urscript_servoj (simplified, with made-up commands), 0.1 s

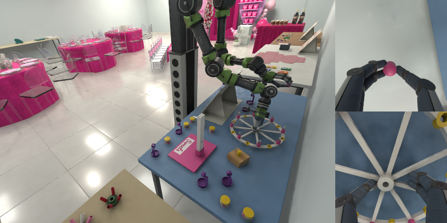R joints -16 19 54 -36 -86 -67, 542 -154 41, 1 5 -100, 2 100 5, 66, tips 0 -40 144, 12 44 146, -12 43 147. L joints -24 -5 102 -32 -67 12, 610 100 262, 98 -4 -20, -16 44 -88, 17, tips 0 17 145, 12 -18 145, -12 -17 145. Torso joints 721. Base. Camera 661 -1090 740, -57 61 -55, 76 64 -9
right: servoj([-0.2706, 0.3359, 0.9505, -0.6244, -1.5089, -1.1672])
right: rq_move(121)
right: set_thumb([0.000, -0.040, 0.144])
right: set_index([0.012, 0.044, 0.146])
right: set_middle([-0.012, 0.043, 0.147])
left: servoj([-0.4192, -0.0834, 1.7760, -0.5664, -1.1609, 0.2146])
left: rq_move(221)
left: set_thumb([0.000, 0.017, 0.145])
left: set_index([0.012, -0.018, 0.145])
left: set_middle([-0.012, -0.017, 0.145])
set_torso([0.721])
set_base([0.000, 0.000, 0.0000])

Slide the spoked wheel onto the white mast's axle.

right: servoj([-0.1629, 0.2350, 1.2585, -0.4716, -1.6147, -1.2937])
right: rq_move(150)
right: set_thumb([0.000, -0.016, 0.139])
right: set_index([0.012, 0.022, 0.144])
right: set_middle([-0.012, 0.021, 0.144])
left: rq_move(250)
left: set_thumb([0.000, -0.004, 0.136])
left: set_index([0.012, -0.002, 0.140])
left: set_middle([-0.012, -0.002, 0.140])
set_base([0.000, 0.000, 0.0004])
